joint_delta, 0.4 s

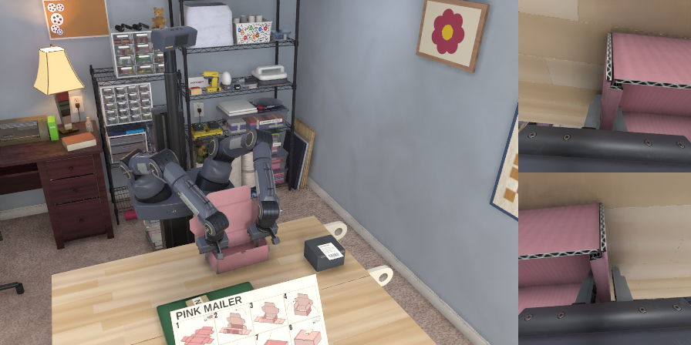R joints -19 73 -6 51 -6 86 20, 530 -27 25, -41 -2 -91, 3 -100 0, 22. L joints -1 62 2 64 -19 81 15, 525 181 22, -40 -1 -92, 2 -100 0, 9. Torso joints 590. Base. Camera 1902 -431 1120, -81 36 -46, 40 92 1

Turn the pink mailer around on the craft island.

R498512503387504611493506 L500502500501500498500491 B500500500
